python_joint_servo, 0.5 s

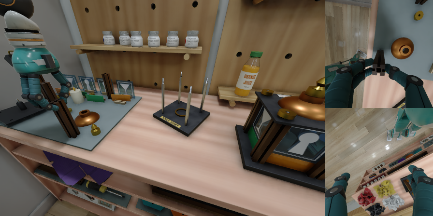R joints 110 108 -73 133 122 -98 -39, 270 -326 386, 0 0 -100, 0 100 0, 126, tips 0 -75 146, 12 74 147, -12 74 147. L joints 92 133 -120 129 -90 59 45, 169 501 143, -4 -3 -100, 83 56 -5, 20, tips 0 19 145, 12 -19 146, -12 -18 146. Torso joints 480. Base. Head 45 32. Camera 172 63 317, 60 60 -53, 71 -71 0
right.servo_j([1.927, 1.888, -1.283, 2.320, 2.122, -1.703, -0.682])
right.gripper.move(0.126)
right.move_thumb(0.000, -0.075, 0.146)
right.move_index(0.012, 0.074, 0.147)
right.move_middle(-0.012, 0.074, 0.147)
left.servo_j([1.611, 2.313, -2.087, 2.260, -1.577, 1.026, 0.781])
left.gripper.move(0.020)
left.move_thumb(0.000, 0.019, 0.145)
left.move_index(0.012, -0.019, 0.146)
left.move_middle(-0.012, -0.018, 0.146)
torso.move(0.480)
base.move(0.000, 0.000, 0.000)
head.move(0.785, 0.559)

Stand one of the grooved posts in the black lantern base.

right.servo_j([1.926, 1.888, -1.284, 2.321, 2.121, -1.702, -0.683])
left.servo_j([1.637, 2.339, -2.054, 2.269, -1.553, 1.085, 0.771])
left.gripper.move(0.006)
left.move_thumb(0.000, 0.007, 0.141)
left.move_index(0.012, -0.009, 0.143)
left.move_middle(-0.012, -0.009, 0.143)
head.move(0.783, 0.559)
